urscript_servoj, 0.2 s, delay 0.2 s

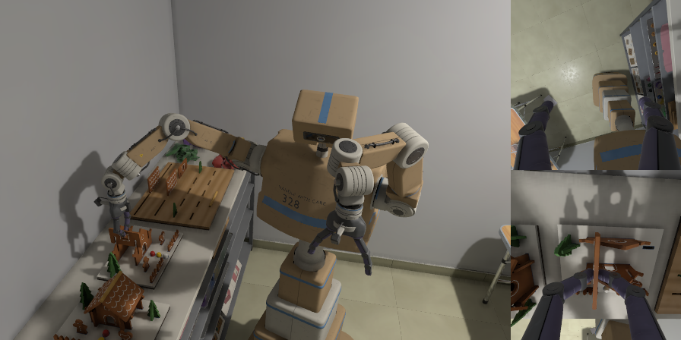R joints -43 141 -10 74 -32 48 -77, 381 -594 155, -2 -1 -100, -96 -29 2, 1, tips 0 -9 145, 0 8 146. L joints 155 -2 -144 72 -71 75 -127, 398 187 401, 0 0 -100, 0 -100 0, 126, tips 0 75 146, 0 -74 147. Torso joints 539. Base. Camera 1151 321 1094, -77 -39 -51, -47 88 3
servoj([-0.7507, 2.4568, -0.1701, 1.2997, -0.5531, 0.8345, -1.3484]) # right
rq_move(253) # right
set_thumb([0.000, -0.009, 0.145]) # right
set_index([0.000, 0.008, 0.146]) # right
servoj([2.6990, -0.0276, -2.5152, 1.2612, -1.2434, 1.3165, -2.2196]) # left
rq_move(0) # left
set_thumb([0.000, 0.075, 0.146]) # left
set_index([0.000, -0.074, 0.147]) # left
set_torso([0.539])
set_base([0.000, 0.000, 0.0000])

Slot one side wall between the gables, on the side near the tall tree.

servoj([-0.8123, 2.4260, -0.1414, 1.3060, -0.5219, 0.7742, -1.3291]) # right
rq_move(255) # right
set_thumb([0.000, 0.002, 0.140]) # right
set_index([0.000, -0.009, 0.137]) # right
